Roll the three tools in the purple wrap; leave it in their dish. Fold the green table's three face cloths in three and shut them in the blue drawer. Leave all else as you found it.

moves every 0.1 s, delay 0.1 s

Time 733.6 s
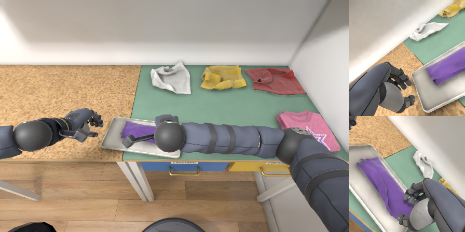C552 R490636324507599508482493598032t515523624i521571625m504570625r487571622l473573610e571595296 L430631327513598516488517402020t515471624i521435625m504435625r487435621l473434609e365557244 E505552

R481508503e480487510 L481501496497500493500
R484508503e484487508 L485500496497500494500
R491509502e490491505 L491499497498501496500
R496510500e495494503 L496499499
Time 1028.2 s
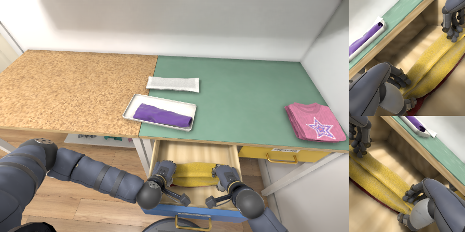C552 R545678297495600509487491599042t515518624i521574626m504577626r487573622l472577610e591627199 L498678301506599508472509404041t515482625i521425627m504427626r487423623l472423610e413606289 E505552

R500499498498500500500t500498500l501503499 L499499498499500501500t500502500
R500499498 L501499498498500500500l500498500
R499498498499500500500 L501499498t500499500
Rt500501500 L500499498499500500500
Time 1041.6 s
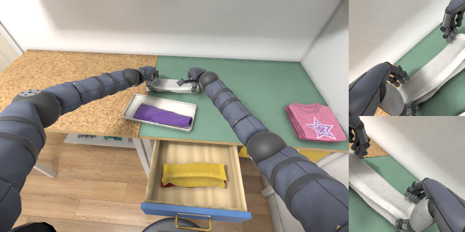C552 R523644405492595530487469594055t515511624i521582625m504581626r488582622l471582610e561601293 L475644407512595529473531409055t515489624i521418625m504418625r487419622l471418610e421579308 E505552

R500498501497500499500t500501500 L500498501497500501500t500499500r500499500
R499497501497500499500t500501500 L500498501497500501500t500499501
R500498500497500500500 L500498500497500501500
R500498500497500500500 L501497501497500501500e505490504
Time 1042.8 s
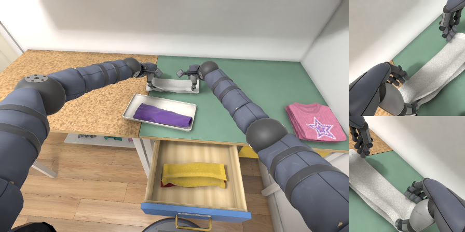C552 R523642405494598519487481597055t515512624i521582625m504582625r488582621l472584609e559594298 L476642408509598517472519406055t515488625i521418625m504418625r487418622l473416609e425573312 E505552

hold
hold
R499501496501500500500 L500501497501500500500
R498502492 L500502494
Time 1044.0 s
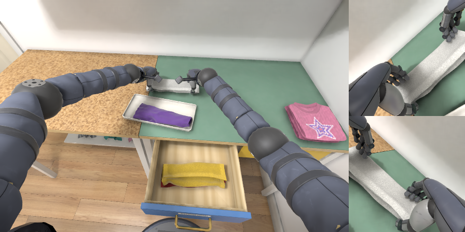C552 R522646402494598521487478597055t515512624i521582625m504582625r488582621l472584609e561599295 L476646405510598520473522406055t515488625i521418625m504418625r487418622l473416609e424575310 E505552

R500508500 L500508500
R500508500 L500508500
R500505500 L500505500
Rt501500500
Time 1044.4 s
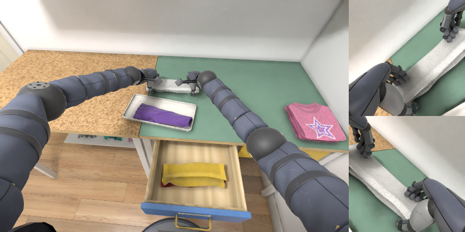C552 R522648402493597521487478597054t514513624i521582625m504582625r488582621l472584609e560599296 L476648406510598520473522406054t515487625i521418625m504418625r487418622l473416609e425577311 E505552

Rt501499500 Lt500501500
hold
Lt500502500
R500505501499500500500t502499500
R500504501498500499500 L501504501498500501500
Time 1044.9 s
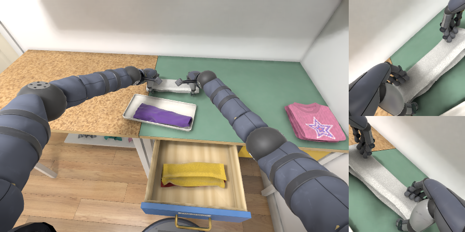C552 R522648402493598521487478597054t514513624i521582625m504582625r488582621l472584609e560599296 L476648406510598520473522406054t515487624i521418625m504418625r487418622l473416609e425577311 E505552

R500503501497500499500 L501504501497500501500
R500503501497500500500t502498501 L501503501497500501500t501502500e506496503
R500502501e500495503 L500503501e504496502
Re501497502 Lt502503500
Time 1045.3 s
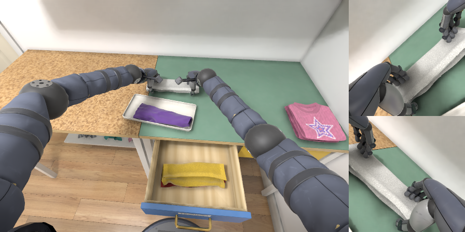C552 R522648402494598517486482597054t515512624i521582625m504582625r488582621l472584609e559596297 L476648406508598516473517405054t514488624i521418625m504418625r487418622l473416609e427575312 E505552

hold
hold
Rt501502500i500496500m500496500r500496500l500495500 Lt501497500i500504500m500504500r500504500l500503500
R500502500501501500500t500504500i500495500m500495500r500495500 L500502500501500500500t500495500i500505500r500505500l500504500
Ri500495500m500495500r500495500l500495500 Li500505500m500505500r500505500l500504500
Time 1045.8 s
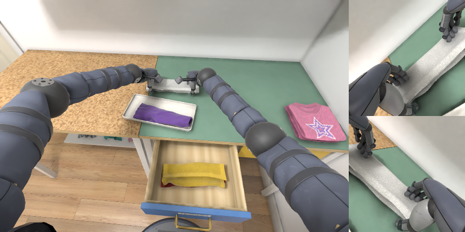C552 R522648402494598517486482597054t515512625i521581625m504581625r488581621l472583609e559596297 L476648406508598516472518405054t515488624i521419625m504419625r487419622l473417609e427575312 E505552

R501503500502500500500t500504500i500495500m500495500r500495500l500495500 L500502499502500499500t500495500i500505500m500505500r500505500l500504500
R501503500503500500500t500504500i500495500m500495500r500495500l500494500 L500502499502500499500t500496500i500505500r500505500l500504500
R501503499503500500500t500505500i500495500m500495500r500495500l500495500 L500502500502500499500t500496500i500505500m500504500r500505500l500504500
R501503500503500500500i500495500m500495500r500495500l500495500 L500502501503500499500t500496500i500505500m500504500r500505500l500504500
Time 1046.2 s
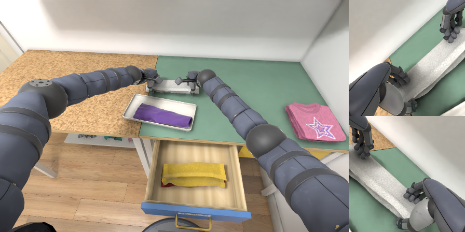C552 R521648402494598520487479597043t515515625i521574625m504574625r488574621l472575609e561598296 L476648406509598519473521406042t515483624i521426626m504425625r487426622l473423609e425576311 E505552

R501503500503500501500t500505500i500495500m500495500r500495500l500495500 L499502501503500499500t500496500i500506500m500504500r500505500l500504500
R501503500503500501500t500506500i500495500m500495500r500495500l500495500 L499503500503500499500t500496500i500506500m500504500r500505500l500504500
R501503500504500500500t500506500i500495500m500494500r500495500l500495500 L499503500504500499500t500496500i500506500m500505500r500505500l500504500
R501503500505500500500t500507500i500495500m500494500r500495500l500495500 L499503500505500499500t500496500i500506500m500505500r500506500l500504500
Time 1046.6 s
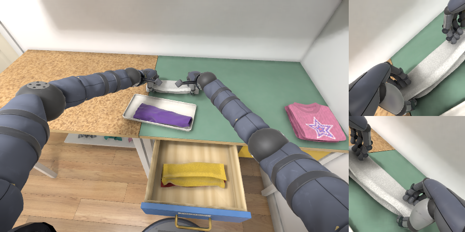C552 R521648402493597524487475596034t515520625i521569625m504569626r488568622l472569609e562600295 L476648406511597522473525407034t515479624i521432626m504429625r487432622l473427609e424577311 E505552

R501503500505500501500t500506500i500495500m500494500r500495500l500495500 L499503500505500499500t500496500i500506500m500505500r500506500l500505500
R502504500506500501500t500507500i500495500m500494500r500495500l500495500 L500504500505500498500t500496500i500507499m500505500r500506500l500505500
R501504500507500501500t500507500i500495500m500494500r500495500l500495500 L500504500507500498500t500496500i500507499m500505500r500506500l500505500
R501503499508501501500t500506499i500494500m500493499r500495500l500495500 L499504500508500498500t500496500i500506499m500505500r500506500l500505500
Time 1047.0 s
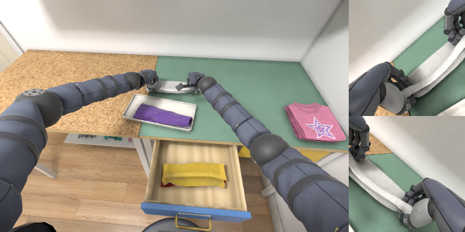C552 R521648402492595532487468594020t515527625i521563626m504562626r488562622l472563609e564603292 L476648406513595529473532409023t515475624i521439626m504435625r487439622l473433609e421581308 E505552

R501504499509501501500t500507500i500494500m500493499r500495500l500495500 L499504500509500497500t500496500i500505500m500505500r500506500l500506500
R502504499512500501500t500507500i500493500m500493499r500495500l500495500 L499504500512500496500t500496500i499506500m500505500r500506499l500506500
R502504499513500501500t499502499i500492499m500493499r500495500l500495500 L499504499513500496500t500496501i499507500m500505500r500507499l500506500
R502505499510500501500i500490499m500492499r500495500l500495500 L497505500510499497500t500498500i500508499m500506500r500506499l500506500
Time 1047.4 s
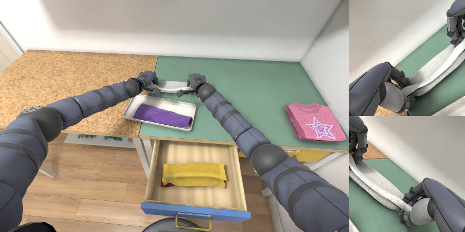C552 R521648402490588547488452587011t516532626i521558627m504557627r488555622l472556609e564611286 L476648406517588545475548416014t515471624i521443627m504442626r487446622l472441609e418596300 E505552

R502505500505500501500m500491498r500494500l500495500 L498505502506499499500t500500499i500510497m500506499r501506500l500506500
Rt499503499i499495498m501493498r500494500l500496500 Lt500500499i500506498m500507499l500506500
Rt500511498i499492497m501495497 L499506502t499499500m500507499l500505500
R501505501t501519495i499489496m501494496 Lm500507499
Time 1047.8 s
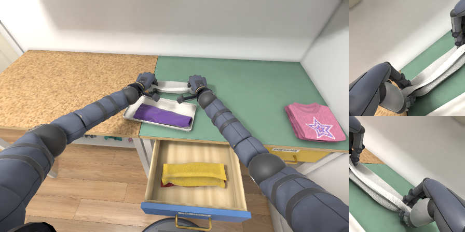C552 R521648402488584553488446583009t516530625i522555627m503553627r488550622l472550609e564613284 L476648406519584551476554419011t516472624i522446626m504446626r488452622l472448610e418600297 E505552

Rt501524492i498486494m501492495r500498499 Lt499494499i499506498m500503498
Ri498485494 Lt500486497i499510497m501505497
L498506501500500500500t501478494i498514495m501507496
Lt501477493i498515494
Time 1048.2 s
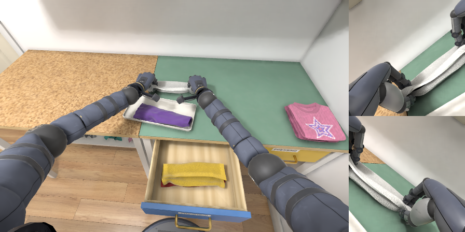C552 R521648402489584553488446583006t516533625i520554626m504554627r487548622l472549609e563613284 L476648406519584551476554420009t516471624i522447626m504448626r488452622l472451610e418600297 E505552

L499505502t501477493i498515494m500509496
hold
Li498515494
Lt501477492i498516493m501509496
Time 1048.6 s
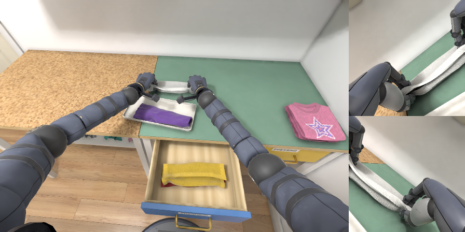C552 R521648402489584553488446583006t516533624i521555626m504554627r487548622l472549609e563613284 L476648406519584551476555420006t516470625i521448626m503449626r488452622l472451610e418601297 E505552

R502501501 L498502501
R502498501 L498499501
R502495501 L498496502i503516494
R502493500 L497494501
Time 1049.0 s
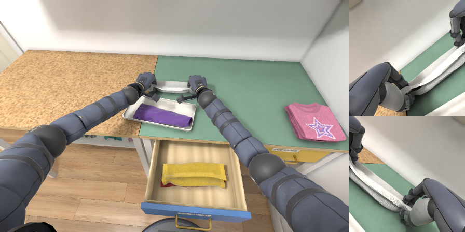C552 R521648402489584553488446583006t516533624i521555626m504554627r487548622l472549609e564613284 L476647405519584551476555420006t514470625i516448626m503449626r488452622l472451610e418600297 E505552

R501492500 L498492500
R501492500 L498491500t502476492m502509496e494491503
R501492500 L498491501
R501493500 L498493501t502475492
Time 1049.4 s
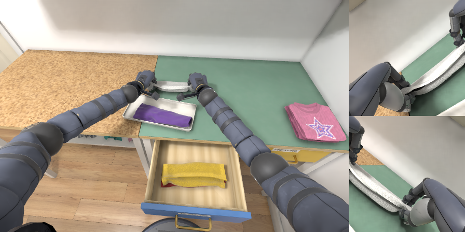C552 R521644401489584553488446583006t516533624i521555626m504554627r487548622l472549609e565613284 L476644405519584551476555420006t516470625i519449626m504450626r488453622l472451610e416597298 E505552

R501495500 L499495500
L499498500
hold
hold
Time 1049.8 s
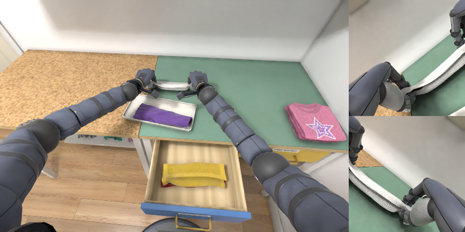C552 R521643401489584553488446583006t516533624i521555626m504554627r487548622l472549609e566612284 L476643405519584551476554420006t516470625i519449626m505450627r488453622l472451610e415596298 E505552

R501494500 L499494500499500500500
R501489500499500499500e507495504 L498488500
R501486500498500499500e508493506 L498485500498499501500
R502486500t501522492e507493505 L499485499
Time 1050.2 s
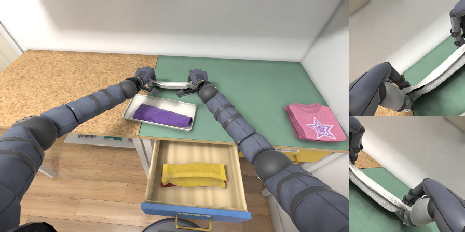C552 R521639401489585552488447584006t516533624i521555626m505554627r487548622l472549609e567611285 L476640405519584550476553419006t516470625i519449626m505450627r488453622l472451610e414594299 E505552

R502484500498500500500 L498485500498500501500
R501484499497500500500 L498485499497500501500
R501484498497500500500 L498483498497500501500
R502483497496500499500 L499482497496500501500
